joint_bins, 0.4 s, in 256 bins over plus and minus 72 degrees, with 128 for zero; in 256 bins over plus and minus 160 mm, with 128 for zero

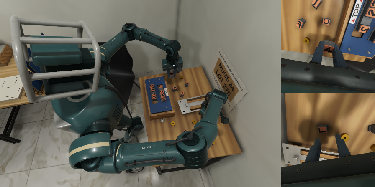R joints 100 14 -121 67 -68 68 112, 560 -97 60, -1 1 -100, -92 -40 0, 37. L joints 85 45 -84 102 87 -93 -41, 464 195 122, 1 0 -100, -99 14 -1, 23. Torso joints 377. Base. Camera 246 -364 856, 0 55 -84, 97 -22 -14

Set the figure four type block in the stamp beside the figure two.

125 127 127 120 129 128 137 86 128 134 127 156 128 129 156 32 128 128 128 128
